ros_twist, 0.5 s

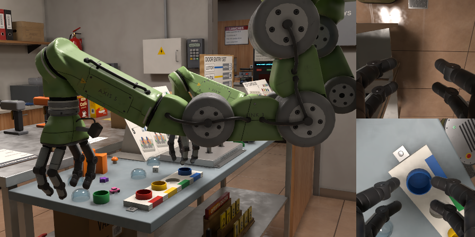R 474 -149 928, 0 0 -100, -83 55 0, 40, tips 18 -28 146, 18 28 146, -18 28 146, -18 -28 146. L 467 363 993, 0 1 -100, 1 100 1, 49, tips 18 32 146, 18 -32 146, -18 -32 146, -18 32 146. Base. Camera -88 897 1241, 48 -87 -15, -88 -48 -2

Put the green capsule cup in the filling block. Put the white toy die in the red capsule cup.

right_twist: {linear: {x: 0.163, y: -0.042, z: 0.021}, angular: {x: 0.00, y: 0.00, z: -0.93}}
right_gripper: {position: 0.031}
right_thumb: {thumb_x: 0.001, thumb_y: 0.007, thumb_z: 0.001}
right_index: {index_x: 0.000, index_y: -0.008, index_z: 0.001}
right_middle: {middle_x: 0.000, middle_y: -0.008, middle_z: 0.001}
right_ring: {ring_x: 0.000, ring_y: 0.008, ring_z: 0.001}
left_twist: {linear: {x: 0.100, y: -0.204, z: -0.015}, angular: {x: 0.00, y: 0.00, z: 0.00}}
left_gripper: {position: 0.049}
left_thumb: {thumb_x: 0.000, thumb_y: 0.000, thumb_z: 0.000}
left_index: {index_x: 0.000, index_y: 0.000, index_z: 0.000}
left_middle: {middle_x: 0.000, middle_y: 0.000, middle_z: 0.000}
left_ring: {ring_x: 0.000, ring_y: 0.000, ring_z: 0.000}
cmd_vel: {linear: {x: 0.000, y: 0.000}, angular: {z: 0.000}}
